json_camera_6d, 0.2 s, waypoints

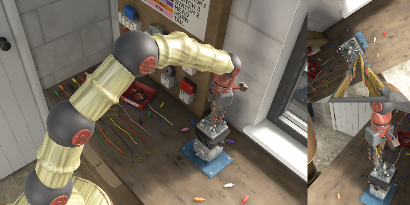R 233 66 1320, -3 67 74, 23 72 -65, 12. Base. Camera 1306, 2 -68 -73
{"arm": {"position": [0.233, 0.066, 1.320], "rotation": [0.972, -0.150, 0.179, 0.231, 0.723, -0.651], "gripper": 0.012}, "base": [0.000, 0.000, 0.000]}

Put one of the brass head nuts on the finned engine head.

{"arm": {"position": [0.240, 0.078, 1.329], "rotation": [0.957, -0.198, 0.212, 0.289, 0.712, -0.640], "gripper": 0.007}, "base": [0.000, 0.000, 0.000]}
